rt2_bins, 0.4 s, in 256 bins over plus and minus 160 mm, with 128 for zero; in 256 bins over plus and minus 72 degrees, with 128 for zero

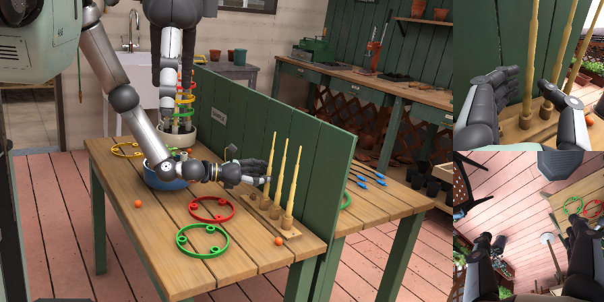R 386 -406 1237, 0 0 -100, 0 100 0, 126, tips 0 -75 145, 23 74 147, 0 74 147, -23 74 147. L 681 123 854, 100 -2 0, -2 -100 0, 30, tips 0 24 145, 23 -23 146, 0 -23 146, -23 -23 146. Base. Camera 404 -933 1363, 12 92 -38, 99 -10 10

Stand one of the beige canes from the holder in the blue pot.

0 128 128 128 128 128 128 0 128 128 128 128 128 128 128 128 128 128 128 128 129 128 128 128 128 128 210 128 125 128 128 132 128 128 132 128 128 133 128 128 128 128
